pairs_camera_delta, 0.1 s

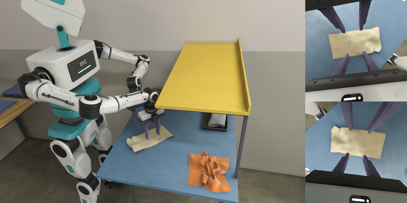R 0 180 1188, 5 82 57, 86 -32 39, 56. L -55 135 1271, 20 92 32, -86 33 -39, 56. Base. Camera 841, -9 -85 -52

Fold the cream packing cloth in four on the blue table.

R: position x=+1 y=+13 z=+12 rotation rx=-0.7 ry=-0.2 rz=-0.6 | L: position x=+3 y=+16 z=+7 rotation rx=+0.2 ry=-0.8 rz=+0.1 | base forward=+0 left=+0 turn_left=+0.0
